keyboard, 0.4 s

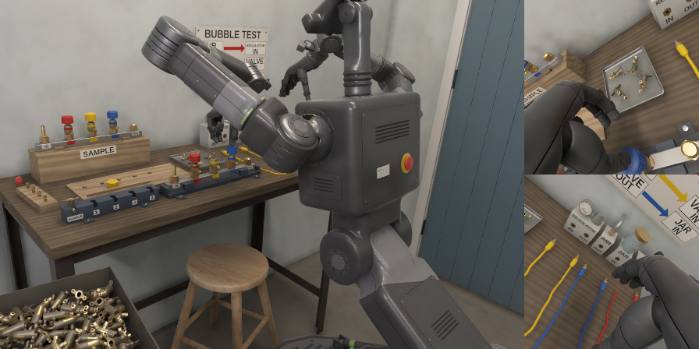R 126 245 1441, 0 100 0, -69 0 73, 96, tips 15 -12 123, 21 106 124, 4 106 125, -13 107 122, -28 104 102. L -92 361 1264, 3 100 0, 80 -3 -60, 39, tips 16 -19 125, 24 -73 125, 7 -74 125, -10 -40 66, -21 -39 60. Base. Camera 479, 2 35 94, 100 -6 0

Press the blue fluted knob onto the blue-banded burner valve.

L> d2 r3 s3 j1 x2 thumb -1 -2 0 index 0 1 0 middle 0 1 0
